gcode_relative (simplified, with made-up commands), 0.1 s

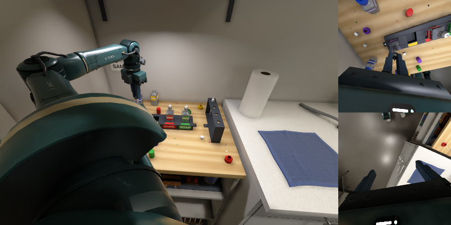R 401 -111 1240, 0 0 -100, 0 100 0, 110. L 242 675 1054, -1 0 -100, 43 -90 0, 12. Base. Head 60 38. Camera 73 75 1416, 40 68 -61, 87 -50 0

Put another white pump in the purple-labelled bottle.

T2 G91 G1 X-1.3 Y-0.2 Z-12.0 A0.0 B0.0 C0.0 S8.9
